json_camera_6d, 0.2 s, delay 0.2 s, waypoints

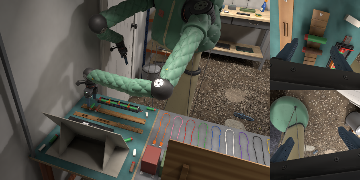R -94 -270 2002, 19 71 68, -36 -59 72, 110. L -293 74 1520, -6 82 57, 32 -52 79, 80. Base. Camera 1004, 6 -82 -57
{"right": {"position": [-0.094, -0.270, 2.002], "rotation": [-0.913, 0.380, -0.150, -0.363, -0.589, 0.722], "gripper": 0.110}, "left": {"position": [-0.293, 0.074, 1.520], "rotation": [-0.947, -0.226, 0.230, 0.317, -0.524, 0.790], "gripper": 0.080}, "base": [0.000, 0.000, 0.000]}

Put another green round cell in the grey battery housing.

{"right": {"position": [-0.095, -0.270, 2.003], "rotation": [-0.913, 0.380, -0.149, -0.363, -0.590, 0.721], "gripper": 0.110}, "left": {"position": [-0.293, 0.074, 1.520], "rotation": [-0.948, -0.224, 0.228, 0.314, -0.525, 0.791], "gripper": 0.080}, "base": [0.000, 0.000, 0.000]}
